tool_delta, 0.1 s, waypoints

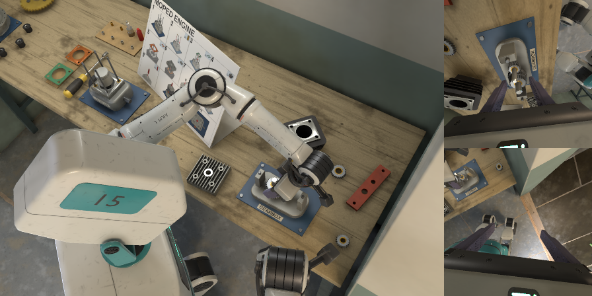R 20 911 171, 0 100 0, 35 0 -93, 128. L 27 1128 532, -33 90 29, -65 0 -76, 63. Base. Camera 1202, -9 86 50, 99 11 0

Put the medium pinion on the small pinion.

R500500500 L496500491 B500500500
